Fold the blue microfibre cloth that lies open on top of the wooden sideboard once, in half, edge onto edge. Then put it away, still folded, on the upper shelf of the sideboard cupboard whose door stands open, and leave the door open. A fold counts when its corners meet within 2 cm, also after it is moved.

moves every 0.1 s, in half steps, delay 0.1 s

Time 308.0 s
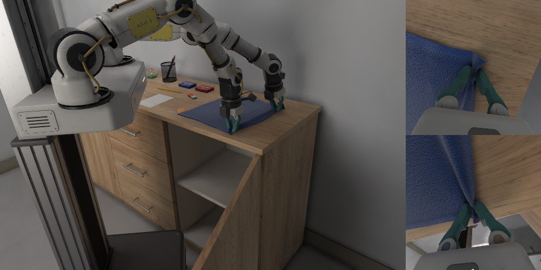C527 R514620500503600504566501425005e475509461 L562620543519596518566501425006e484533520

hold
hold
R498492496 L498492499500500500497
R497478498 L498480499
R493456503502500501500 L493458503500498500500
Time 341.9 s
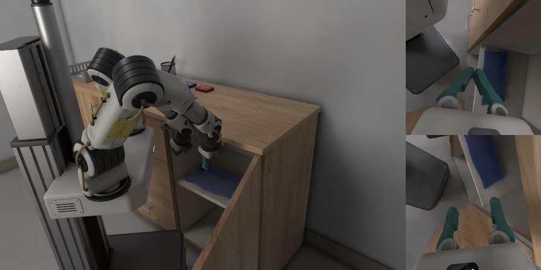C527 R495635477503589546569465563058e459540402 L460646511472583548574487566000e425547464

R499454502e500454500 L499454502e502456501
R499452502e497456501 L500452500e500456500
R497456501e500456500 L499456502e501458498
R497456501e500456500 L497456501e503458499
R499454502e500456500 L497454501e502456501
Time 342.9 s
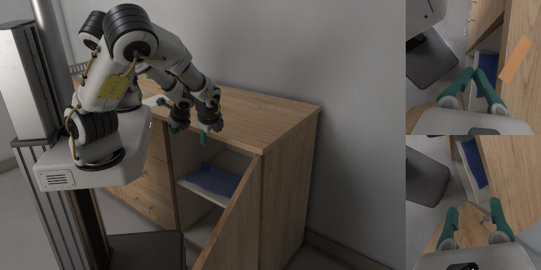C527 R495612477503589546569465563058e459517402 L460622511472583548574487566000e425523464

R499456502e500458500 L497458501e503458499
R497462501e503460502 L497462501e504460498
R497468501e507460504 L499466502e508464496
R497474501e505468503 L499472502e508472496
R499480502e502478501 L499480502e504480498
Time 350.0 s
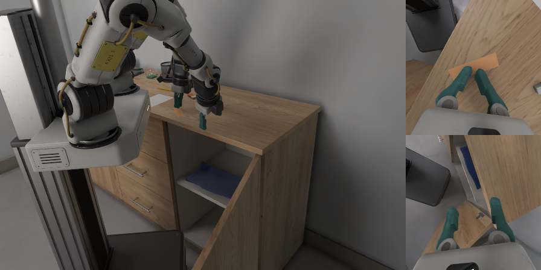C527 R495599477503589546569465563058e460503403 L461614554481598502536506593006e461504504

L499436487500502500540
L497444486499500502540
L497460491499498502523
L497474493
L498486496500500500500
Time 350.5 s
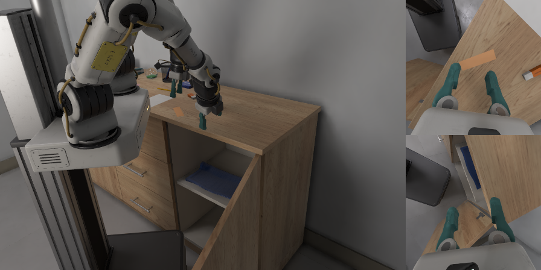C527 R495599477503589546569465563058e460503402 L460600551481598501536506593049e448496497

hold
hold
hold
hold
hold
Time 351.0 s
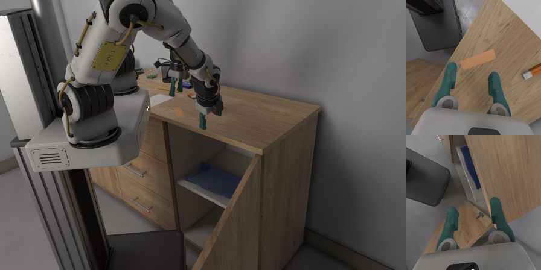C527 R495599477503589546569465563058e460503403 L460600551481598501536506593058e447496497

hold
hold
hold
hold
hold
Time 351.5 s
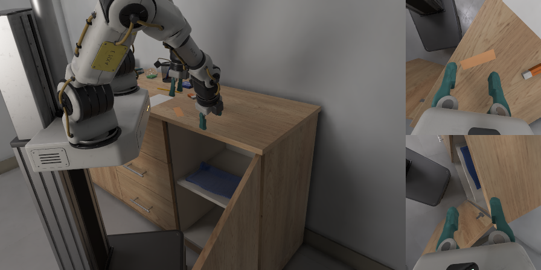C527 R495599477503589546569465563058e460503403 L460600551481598501536506593058e447496497

done
